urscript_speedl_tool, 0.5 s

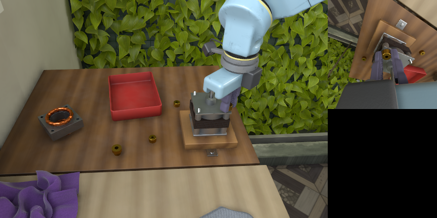R 145 353 457, 0 100 0, -74 0 -67, 15. Camera 463, 0 63 77, 100 -1 0

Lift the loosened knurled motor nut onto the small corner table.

speedl(in_tool([0.002, -0.001, -0.016, -0.01, 0.00, 0.17]), a=5)
rq_move(255)
